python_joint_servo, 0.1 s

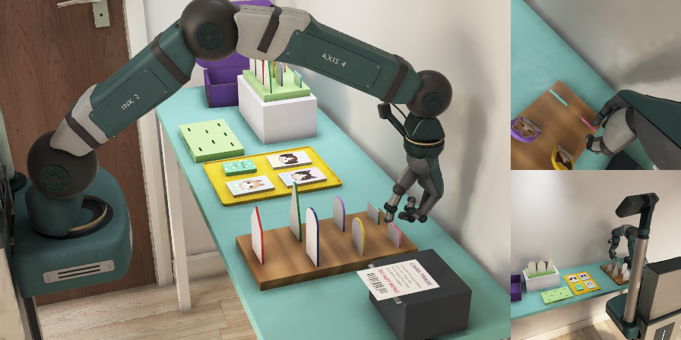R joints 16 44 72 65 -17, 600 -153 67, -60 -1 -80, 80 1 -60, 4, tips 12 31 122, 19 57 108, 6 43 74. Torso joints 478. Base. Camera 85 -1108 714, 24 86 -45, 96 -28 -4
arm.servo_j([0.284, 0.761, 1.254, 1.127, -0.293])
arm.gripper.move(0.004)
arm.move_thumb(0.012, 0.031, 0.122)
arm.move_index(0.019, 0.057, 0.108)
arm.move_middle(0.006, 0.043, 0.074)
torso.move(0.478)
base.move(0.000, 0.000, 0.000)

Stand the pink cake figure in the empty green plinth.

arm.servo_j([0.285, 0.784, 1.284, 1.073, -0.294])
arm.move_thumb(0.012, 0.032, 0.122)
